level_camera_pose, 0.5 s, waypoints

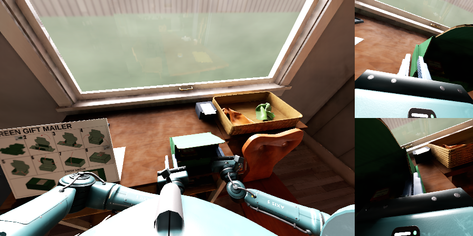R 190 521 362, -12 10 99, 99 8 11, 2. L -31 511 293, -15 22 96, 98 -6 17, 20. Base. Camera 613, 0 67 74, 100 0 0
R548630340488510599599508511002 L492628323485522596598494517020 B500500500

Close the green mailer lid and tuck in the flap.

R548631341489511599599507510000 L490612327509574567599503484020
